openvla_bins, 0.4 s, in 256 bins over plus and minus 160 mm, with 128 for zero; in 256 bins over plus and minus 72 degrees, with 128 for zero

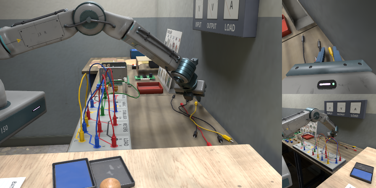R 219 17 1154, 33 43 84, 91 10 -41, 26. Base. Camera 354, -1 -96 -26

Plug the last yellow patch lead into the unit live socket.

132 134 129 128 128 128 60 128 128 128
